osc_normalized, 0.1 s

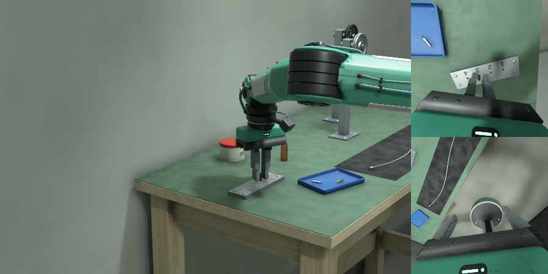R 577 25 311, 0 0 -100, 0 -100 0, 110. L 466 679 29, -1 0 -100, -34 94 0, 14. Camera -1054 969 599, 95 -10 -29, -11 -99 -1

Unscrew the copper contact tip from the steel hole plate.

[0.000, 0.000, 0.000, 0.000, 0.000, 0.000, -1.00, 0.000, 0.000, 0.000, -0.006, 0.005, -0.317, 0.75]
